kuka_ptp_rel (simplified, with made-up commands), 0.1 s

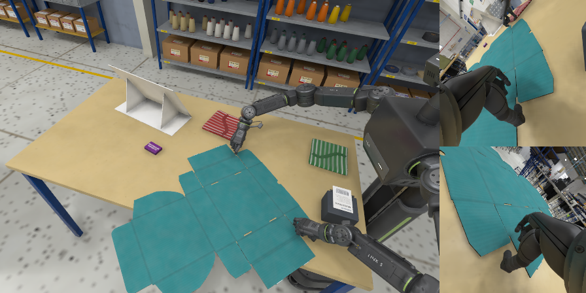R joints 65 38 -80 56 117 -51 -69, 613 -208 16, 4 8 -100, 37 92 9, 28, tips 13 11 91, 13 68 91, 5 37 63, -8 34 56, -18 33 50. L joints 55 78 -97 132 23 -29 45, 364 205 17, 6 -6 -100, -76 64 -9, 29, tips 13 -11 91, 13 -68 91, 5 -36 63, -8 -34 56, -18 -33 50. Torso joints 717. Base. Camera 732 633 906, -2 -70 -72, -100 -4 7

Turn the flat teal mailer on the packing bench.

R: PTP_REL {A1 -0.56, A2 -0.52, A3 0.22, A4 -0.82, A5 0.06, A6 0.17, A7 -0.68}
R: GRIP(28.3)
L: PTP_REL {A1 -0.84, A2 -0.70, A3 0.15, A4 -0.75, A5 -1.27, A6 0.20, A7 0.87}
